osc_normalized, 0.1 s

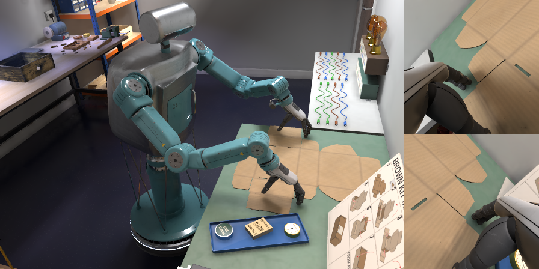R 673 -218 782, -13 -3 -99, 98 17 -13, 96, tips 15 -12 123, 21 106 124, 4 106 125. L 600 194 783, -14 -3 -99, -97 -17 14, 96, tips 15 12 123, 21 -106 124, 4 -106 125. Base. Camera 897 -1081 1582, -44 73 -52, 88 47 -8

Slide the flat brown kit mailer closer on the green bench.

[-0.029, 0.017, 0.000, 0.005, 0.008, 0.007, -1.00, 0.000, 0.000, 0.000, 0.000, 0.000, 0.000, 0.000, 0.000, 0.000, -0.022, -0.024, -0.005, 0.000, 0.000, 0.000, -1.00, 0.000, 0.000, 0.000, 0.000, 0.000, 0.000, 0.000, 0.000, 0.000, 0.000, 0.000, 0.000]
